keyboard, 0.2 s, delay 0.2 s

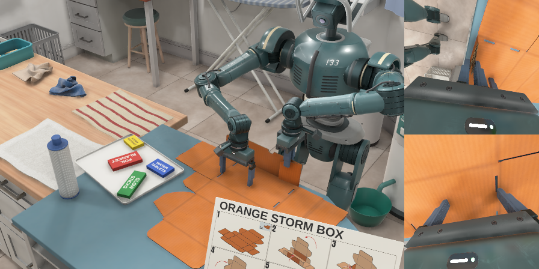R 79 1071 1336, -5 100 -5, -76 0 65, 110. L 256 1005 1319, -2 100 -3, -63 -3 -77, 11. Base. Camera 1086, -2 55 83, 100 4 0

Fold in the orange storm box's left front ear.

L> d1 r21 s7 e1 x11
